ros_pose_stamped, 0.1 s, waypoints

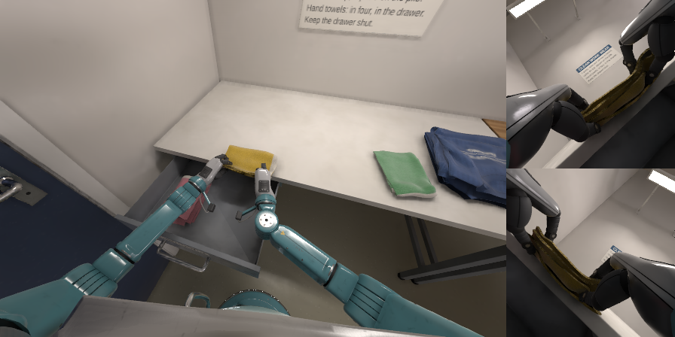R 554 14 841, 79 5 -61, 61 4 80, 4, tips 16 34 124, 21 53 126, 5 55 126. L 582 146 838, 71 -36 -61, -55 27 -79, 6, tips 14 -36 124, 21 -57 127, 2 -57 127. Base. Head 5 50. Camera 147 6 1350, 64 6 -76, 9 -100 0
right_pose: {position: {x: 0.5538, y: 0.0135, z: 0.8406}, orientation: {x: 0.614, y: 0.653, z: 0.322, w: 0.305}}
right_gripper: {position: 0.0044}
right_thumb: {thumb_x: 0.0157, thumb_y: 0.0345, thumb_z: 0.1241}
right_index: {index_x: 0.0214, index_y: 0.0527, index_z: 0.1264}
right_middle: {middle_x: 0.0055, middle_y: 0.0550, middle_z: 0.1260}
left_pose: {position: {x: 0.5821, y: 0.1464, z: 0.8375}, orientation: {x: -0.472, y: 0.764, z: -0.376, w: 0.231}}
left_gripper: {position: 0.0059}
left_thumb: {thumb_x: 0.0142, thumb_y: -0.0361, thumb_z: 0.1237}
left_index: {index_x: 0.0208, index_y: -0.0567, index_z: 0.1266}
left_middle: {middle_x: 0.0018, middle_y: -0.0573, middle_z: 0.1267}
base: {forward: 0.0000, left: 0.0000, turn_left: 0.000}
head: {pan: 0.088, tilt: 0.872}

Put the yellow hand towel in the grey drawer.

right_pose: {position: {x: 0.5546, y: 0.0112, z: 0.8357}, orientation: {x: 0.614, y: 0.655, z: 0.320, w: 0.303}}
right_gripper: {position: 0.0004}
right_thumb: {thumb_x: 0.0202, thumb_y: 0.0705, thumb_z: 0.1061}
right_index: {index_x: 0.0185, index_y: 0.0248, index_z: 0.1118}
right_middle: {middle_x: 0.0045, middle_y: 0.0409, middle_z: 0.1183}
left_pose: {position: {x: 0.5834, y: 0.1477, z: 0.8329}, orientation: {x: -0.474, y: 0.765, z: -0.372, w: 0.230}}
left_gripper: {position: 0.0003}
left_thumb: {thumb_x: 0.0195, thumb_y: -0.0710, thumb_z: 0.1060}
left_index: {index_x: 0.0191, index_y: -0.0275, index_z: 0.1118}
left_middle: {middle_x: 0.0047, middle_y: -0.0411, middle_z: 0.1181}
base: {forward: 0.0000, left: -0.0001, turn_left: 0.000}
